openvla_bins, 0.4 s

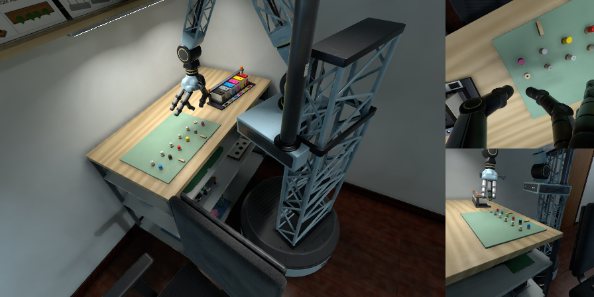R -136 -227 1210, 4 73 68, -85 38 -36, 23, tips 0 -24 176, 30 125 157, 0 22 178, -30 124 157. Base. Camera 1606, -9 -71 -70

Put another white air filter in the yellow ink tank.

94 178 108 129 129 130 39 128 128 128 128 128 128 128 128 128 128 128 128 128 128 128
